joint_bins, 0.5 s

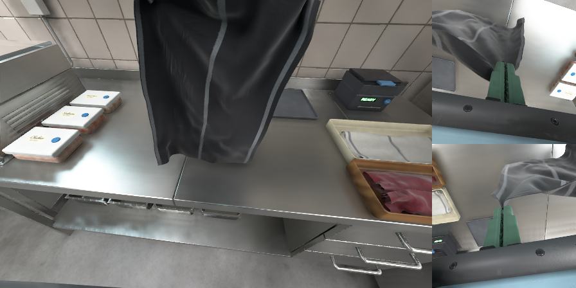R joints 162 16 -87 66 120 -115 58, 480 -96 410, 10 0 -99, 0 100 0, 2. L joints 162 17 -88 65 -60 116 -126, 486 112 411, 9 -1 -100, 2 100 -1, 2. Torso joints 379. Base. Head 3 46. Camera 205 4 403, 70 3 -72, 5 -100 0

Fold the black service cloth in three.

135 125 120 120 134 128 121 0 135 125 121 121 133 127 124 0 128 128 128 128 128 128
